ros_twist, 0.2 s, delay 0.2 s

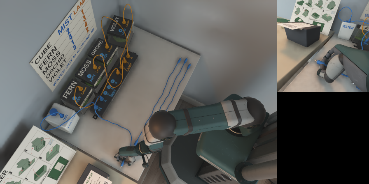R 383 383 -3, -7 52 -85, 98 21 4, 1, tips 18 35 105, 19 57 108, 7 43 68. Base. Camera 253 470 1361, 19 -31 -93, -83 -56 2

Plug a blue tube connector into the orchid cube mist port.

twist: {linear: {x: 0.018, y: -0.037, z: 0.172}, angular: {x: -0.09, y: -0.14, z: 0.07}}
gripper: {position: 0.000}
thumb: {thumb_x: 0.000, thumb_y: 0.000, thumb_z: 0.000}
index: {index_x: 0.000, index_y: 0.000, index_z: 0.000}
middle: {middle_x: 0.000, middle_y: 0.000, middle_z: 0.000}
cmd_vel: {linear: {x: 0.000, y: 0.000}, angular: {z: 0.00}}
